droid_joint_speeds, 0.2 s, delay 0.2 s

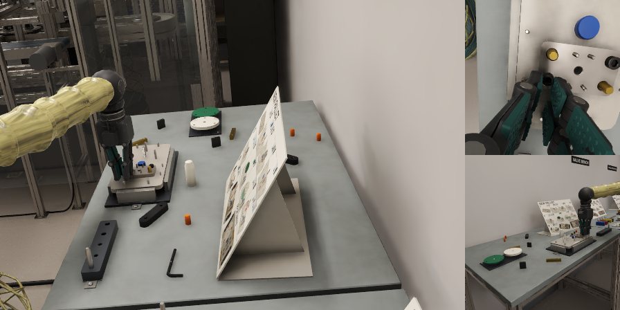R joints 113 78 65 127 -88 -85 -4, 556 -396 72, 1 0 -100, 79 -62 1, 12. Torso joints 614. Base. Camera 227 -1653 672, 42 80 -42, 86 -50 -8

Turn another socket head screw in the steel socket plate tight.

[-0.04, -0.03, 0.07, 0.04, 0.05, -0.03, 1.90, 1.00, -0.012, 0.000, 0.000, 0.00]
